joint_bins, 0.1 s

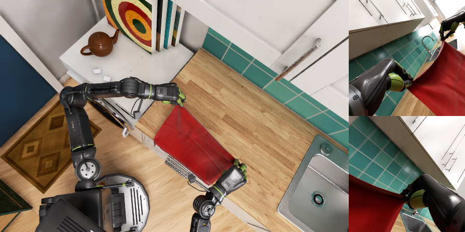R joints 97 6 -77 78 22 -41 66, 634 164 1189, 66 43 -61, 51 35 79, 0, tips 14 40 124, 26 48 125, 3 46 125, -10 43 56, -22 42 51. L joints 80 102 -48 112 98 -43 6, 443 442 1192, 62 -10 -78, -76 13 -63, 0, tips 15 -40 125, 24 -48 125, 6 -49 126, -10 -43 56, -22 -42 51. Torso joints 352. Camera 279 129 2083, 14 28 -95, 98 -14 10

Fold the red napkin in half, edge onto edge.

127 123 129 122 124 127 130 0 128 128 128 128 128 128 128 128 128 128 128 128 128 128 128 127 122 128 118 128 128 123 0 128 128 128 128 128 128 128 128 128 128 128 128 128 128 128 128
